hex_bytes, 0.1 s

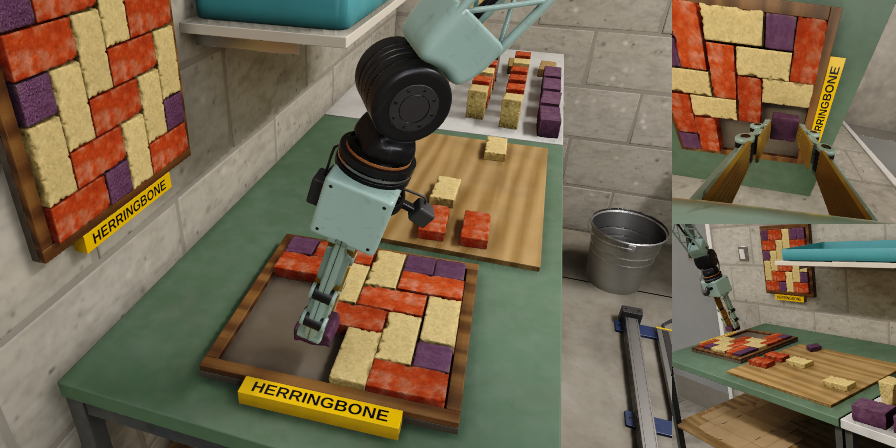R -18 519 623, -26 96 9, -29 2 -96, 51. Base. Camera 622, 0 52 85, 100 -1 0

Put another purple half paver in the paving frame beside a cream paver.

81A8378427F57F97FDC53800800800
